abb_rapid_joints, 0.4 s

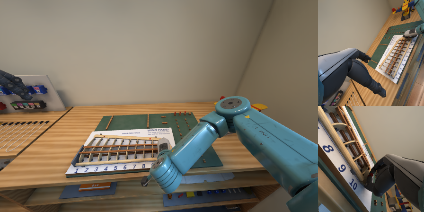R joints 98 26 -117 129 28 -113 109, 464 -171 35, 25 -40 -88, 94 -11 32, 0, tips 18 35 106, 19 55 108, 7 44 69. L joints 105 51 -43 98 95 -103 10, 478 257 368, 0 0 -100, -76 65 0, 96, tips 15 12 123, 21 -106 124, 4 -106 125. Torso joints 252. Base. Head -19 32. Camera 176 -29 488, 81 -27 -52, -32 -95 0
T_ROB_R: MoveAbsJ [97.7,25.9,-117.2,128.9,27.7,-112.5,109.0], vmax, fine, tool0;
T_ROB_R: g_MoveTo 0.0;
T_ROB_R: Set_thumb [17.8,34.9,105.8];
T_ROB_R: Set_index [19.0,55.0,107.7];
T_ROB_R: Set_middle [6.6,44.0,69.1];
T_ROB_L: MoveAbsJ [104.8,51.3,-42.8,98.2,95.4,-103.2,9.7], vmax, fine, tool0;
T_ROB_L: g_MoveTo 96.0;
T_ROB_L: Set_thumb [15.2,12.0,123.1];
T_ROB_L: Set_index [21.2,-105.7,124.2];
T_ROB_L: Set_middle [4.1,-106.2,125.3];
Set_torso [251.5];
Set_base [0.0,0.0,0.0];
Set_head [-18.8,31.6];

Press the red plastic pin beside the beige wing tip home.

T_ROB_R: MoveAbsJ [97.8,32.8,-112.7,130.6,30.5,-104.4,108.6], vmax, fine, tool0;
T_ROB_R: Set_thumb [17.9,39.3,104.1];
T_ROB_R: Set_index [19.6,51.5,105.9];
T_ROB_R: Set_middle [6.6,44.0,65.6];
Set_base [0.1,0.2,0.0];
Set_head [-18.7,31.6];
